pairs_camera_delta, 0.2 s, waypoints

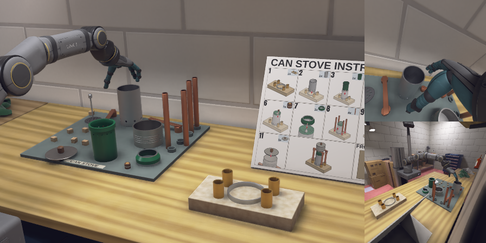R -189 -123 1462, -12 76 64, 81 -30 51, 81, tips 13 -13 102, 18 92 103, 3 92 104. Base. Camera 573, -5 -93 -36

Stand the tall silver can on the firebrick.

position x=+0 y=-2 z=-1 rotation rx=+0.9 ry=+0.6 rz=+1.0 thumb thumb_x=+0 thumb_y=+0 thumb_z=+1 index index_x=+0 index_y=+0 index_z=+0 middle middle_x=+0 middle_y=+1 middle_z=+0 | base forward=+0 left=+0 turn_left=+0.0
